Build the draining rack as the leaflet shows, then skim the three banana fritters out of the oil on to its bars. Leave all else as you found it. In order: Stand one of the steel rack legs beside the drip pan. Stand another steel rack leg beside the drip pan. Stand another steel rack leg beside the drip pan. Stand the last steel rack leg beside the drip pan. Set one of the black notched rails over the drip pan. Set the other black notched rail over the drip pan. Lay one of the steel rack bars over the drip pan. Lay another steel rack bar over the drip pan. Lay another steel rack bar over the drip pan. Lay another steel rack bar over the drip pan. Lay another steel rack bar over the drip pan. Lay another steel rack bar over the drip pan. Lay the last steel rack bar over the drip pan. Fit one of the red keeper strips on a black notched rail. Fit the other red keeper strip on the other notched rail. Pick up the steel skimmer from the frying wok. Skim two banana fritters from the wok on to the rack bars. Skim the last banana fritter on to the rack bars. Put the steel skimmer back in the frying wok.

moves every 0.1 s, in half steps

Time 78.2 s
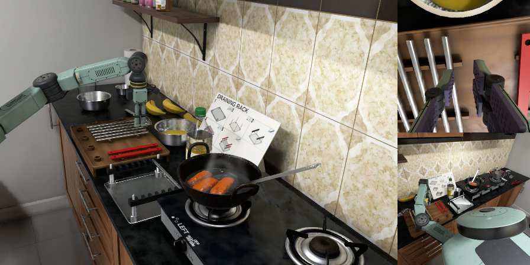C523 R441643616498600503539503408024e357609607

R485516551490474497500
R494510524497488497500
hold
R500498500
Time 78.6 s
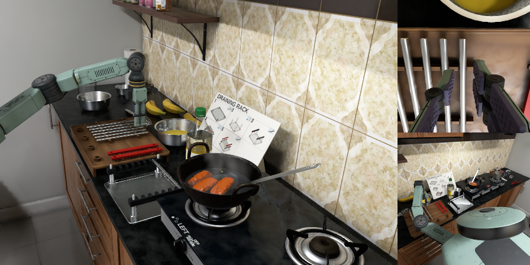C523 R440645620500600500547500412024e355611608

hold
hold
hold
R480510488500500500494
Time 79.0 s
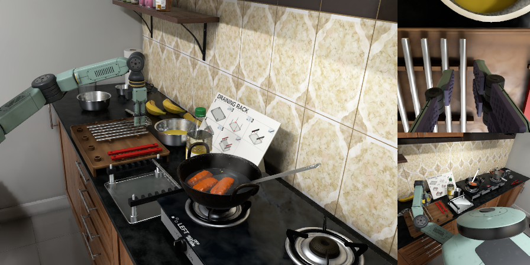C523 R440645620500600500547500412024e355611608

R456524476
R436538467
R428546464
R446548472
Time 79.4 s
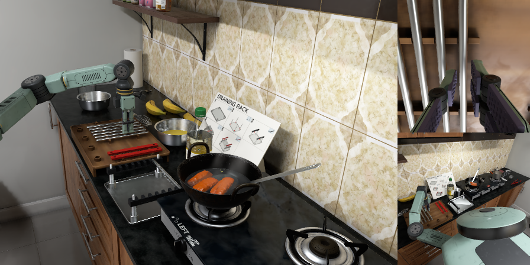C523 R427653614500600501547501412018e341614615

R471544486
R491528495
hold
hold
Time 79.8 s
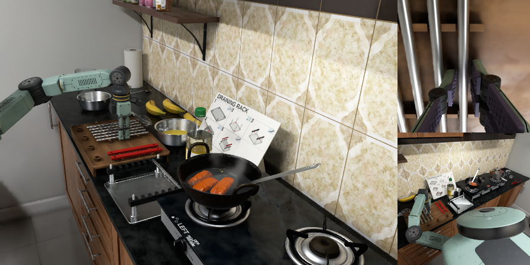C523 R425658613500600500547500412018e337617617

R500500500500500500488
hold
R500500500
hold
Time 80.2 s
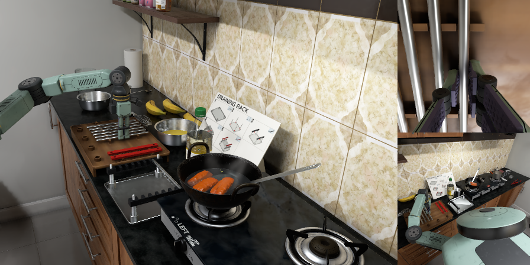C523 R425658613500600500547500412011e337617617

hold
hold
hold
hold
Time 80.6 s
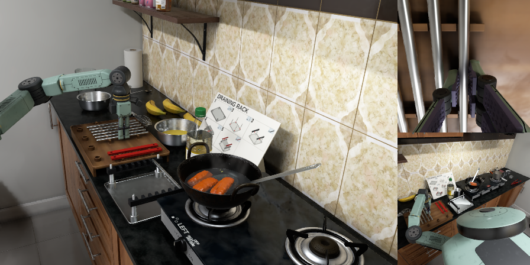C523 R425658613500600500547500412011e337617617

R500474500
R501446497502502499500
R506424487509518501500
R514420471516536502500
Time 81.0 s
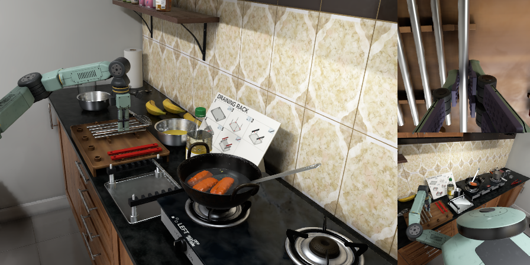C523 R426647611500600504540503408011e338612615

R535444435522550500500
R551478400524554495500
R561500382525554492500
R559502382524552491500e557490471
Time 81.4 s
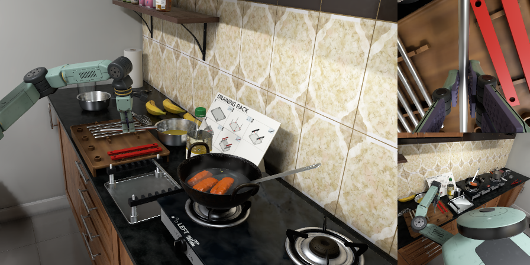C523 R436642591507598520504520402011e348605609

R559500382524552491500
R561502382524554491500
R562502379524556491500
R560500380522554491500
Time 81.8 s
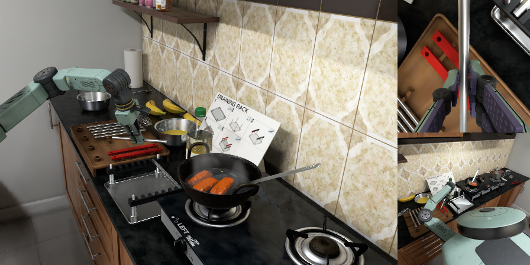C523 R449642567523592531469537412011e361602601

R560500380522554491500
R561500377524554491500e566500444
R561500382523552489500e569522447
R561502382522552489500e566524444
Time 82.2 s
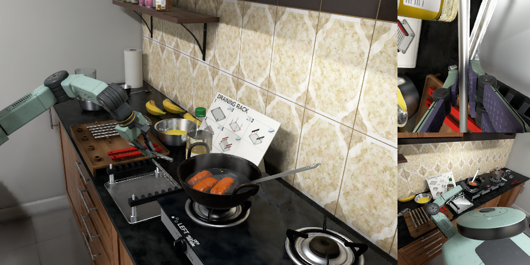C523 R461642541541585534443553437011e375602589

R557512392520548492500e554514447
R548522404519544493500e543510451
R530534439512528493500
R515540473505514496500
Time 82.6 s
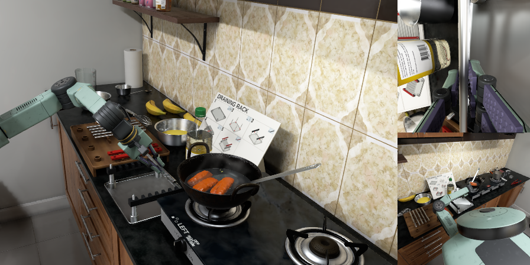C523 R470647525553578532432562460011e384605579

R505528496
hold
R498502501
hold
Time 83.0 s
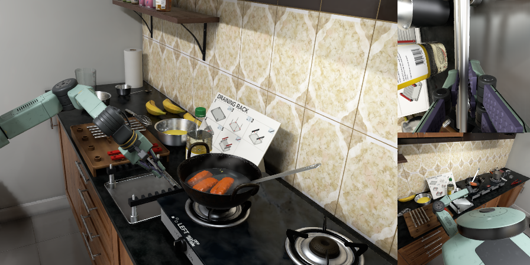C523 R470650525554579531432562461011e385606580

hold
hold
R501500502
R501504502501500502500
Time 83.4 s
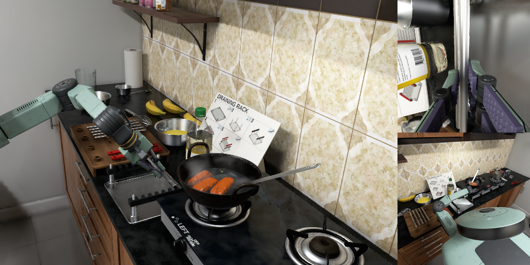C523 R470650525554579531432562461011e385606580

R501506502
R500508500
R500506500
R500506500
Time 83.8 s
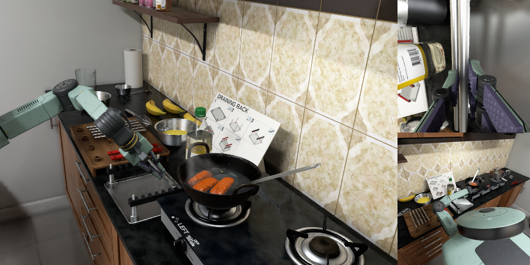C523 R470651525553579531431561461011e385607580

R500506500
R500510500
R500510500
R500510500
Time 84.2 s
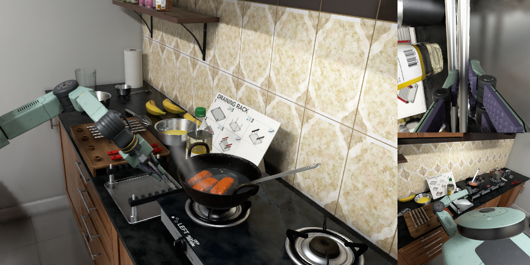C523 R470653525553579531431561461011e385608580

R500506500
R500504500
hold
hold
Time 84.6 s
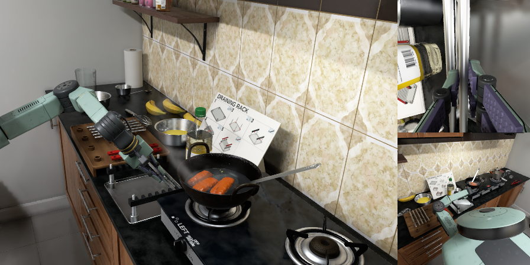C523 R470654525553579531431561461011e385608580

R500500500500500500510
R500500500500500500508
hold
hold
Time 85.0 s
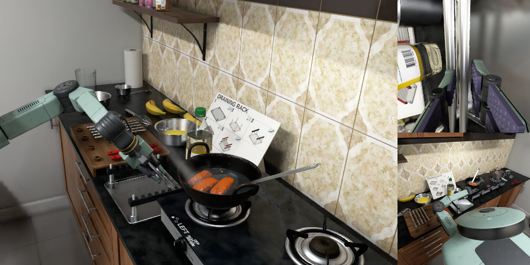C523 R470654525553579531431561461019e385608580

R498496501
R490476495499496503500
R481452497497488503505
R478436521490474508500
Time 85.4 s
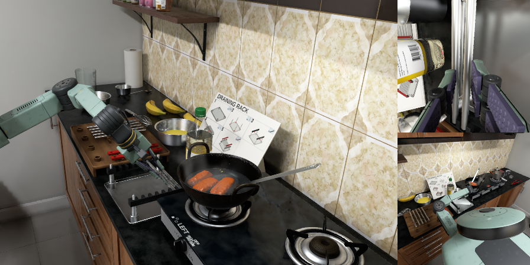C523 R468648524550580532433560456021e385606579

R476440559485458510500
R470462600480450510500
R465486619480450508500
R462500633478450509500e453516568
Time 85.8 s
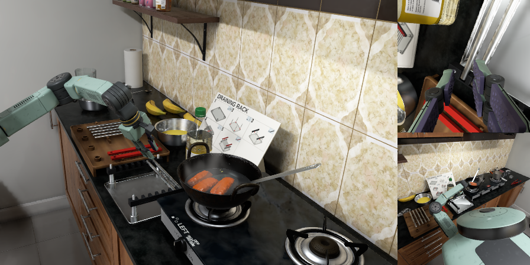C523 R461641545533588534449547428024e379603585

R460502629478450509500
R461502631478450509500
R462502633479450506500
R462500633479450506500
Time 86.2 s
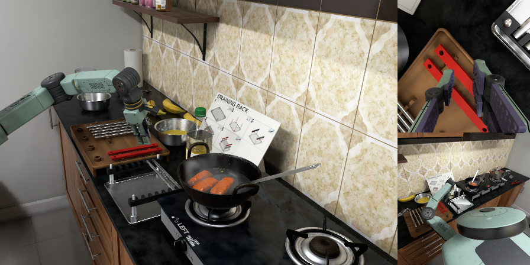C523 R453641572518594528476532408024e368606597

R460500629480452508500
R460500629478450509500
R462502629479452506500
R462502629479452506500e461498522
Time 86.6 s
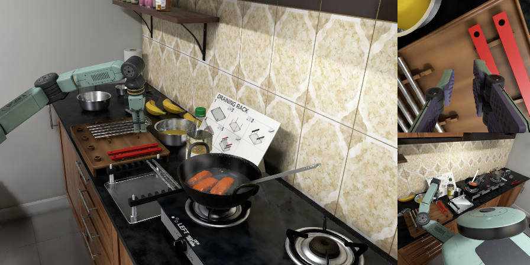C523 R445641598505599516508516402024e359609605

R462504627479452506500e472494515
R465508623481452505500
R469516607484458502500
R476518580487468499500
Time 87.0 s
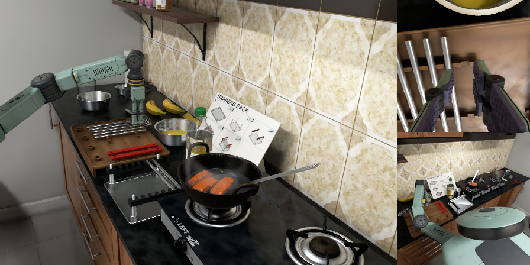C523 R438643622499600502539503408024e354610608

R483516556490478497500
R493510526
R499504509502496499500
hold
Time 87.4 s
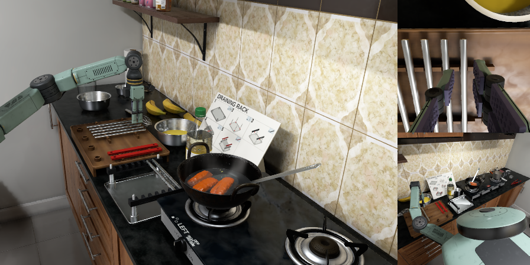C523 R437645627500600500546500411024e352612610

hold
R480510488500500500494
R458522476
R436536467e417498530
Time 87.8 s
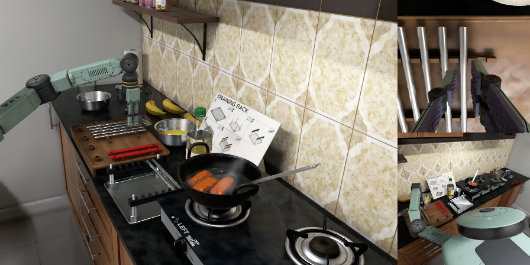C523 R431648624500600500546500411018e347612612

R429546461500500500500e408496528
R446548472
R473542485
R491528495
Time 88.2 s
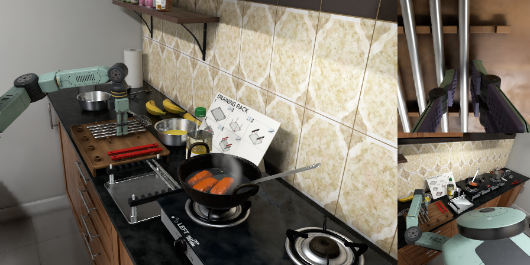C523 R422657619500600501546500411018e333613617

hold
hold
R500498500500500500488
hold
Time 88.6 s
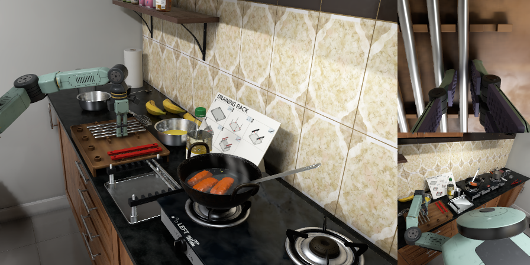C523 R422658619500600500546500411017e333614617

hold
hold
R502500499
hold
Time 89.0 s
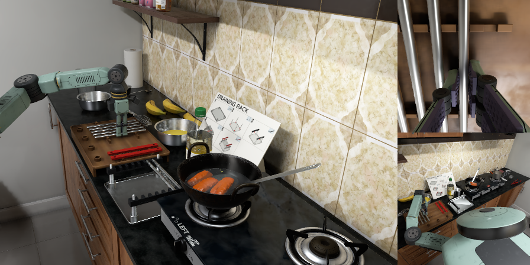C523 R422658619500600500546500411011e333614617

hold
hold
R500472500
R501444497500504500500
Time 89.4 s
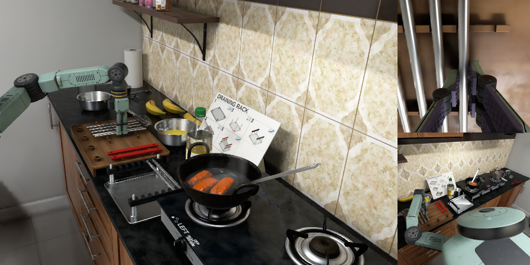C523 R422654619500600500546500411011e333613617

R507422480509522501500
R518422459518540502500
R535446420523550499500
R549478389524552495500
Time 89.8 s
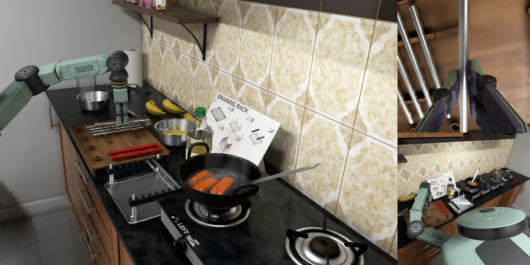C523 R427641608502599512520512403011e338604612

R557500372525552492500
R559502370524552491500
R557502370522552491500
R559502370522554491500
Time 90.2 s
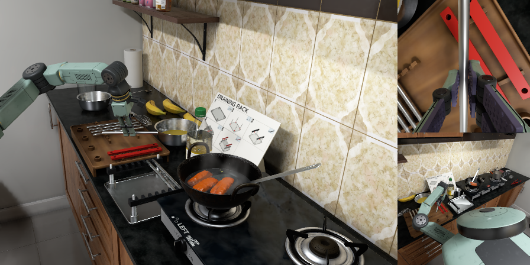C523 R439642581515595527485529405011e349600606

R557500372522552491500e568492460
R559500370522552491500e580518462
R558500368522552491500e583520455
R557502370522552491500e575506445
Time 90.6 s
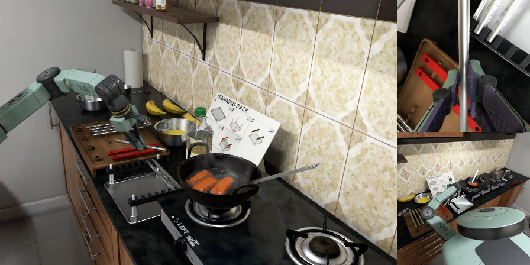C523 R451642554532589533454545423011e365601597

R557500370523552489500e571502440
R556500373522552489500e573520439
R555510377522550491500e568522439
R548520393519544493500
